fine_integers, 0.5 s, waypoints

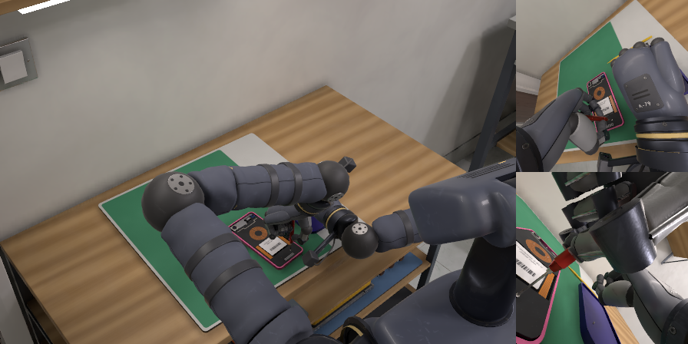R 608 -21 835, 77 -5 -64, 62 31 73, 0, tips 35 65 102, 21 42 64, 5 40 64, -10 38 59, -22 38 55. L 477 54 848, -17 -3 -98, -84 -52 17, 0, tips 18 -36 106, 19 -56 108, 7 -45 62, -10 -43 56, -22 -42 51. Base. Camera -283 470 1796, 69 -31 -66, -39 -92 2
60803,-2133,83545,13962,18723,6046,0,3480,6517,10189,2068,4173,6394,536,4004,6423,-986,3797,5900,-2212,3779,5485,47703,5398,84824,26330,-14788,-2028,0,1763,-3646,10631,1854,-5644,10755,676,-4485,6214,-991,-4286,5640,-2163,-4153,5129,0,0,0

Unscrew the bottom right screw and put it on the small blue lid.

60836,-2120,83520,13962,18728,6043,0,3431,6546,10167,2059,4167,6455,538,3973,6426,-988,3801,5892,-2180,3737,5499,47622,5296,84613,28052,-10755,-1867,0,1874,-4558,10134,1950,-4994,10449,686,-4473,6218,-1003,-4293,5654,-2131,-4157,5136,0,-2,0
